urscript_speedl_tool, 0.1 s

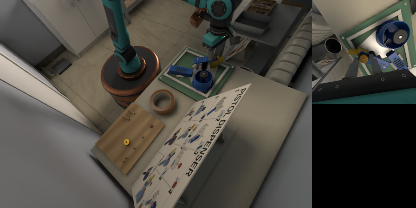R 159 514 491, 0 100 0, -80 0 -60, 33. Camera 605, -17 87 47, 98 19 0

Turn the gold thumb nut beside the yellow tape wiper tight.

speedl(in_tool([0.000, 0.000, 0.000, 0.00, 0.00, 0.00]), a=5)
rq_move(179)
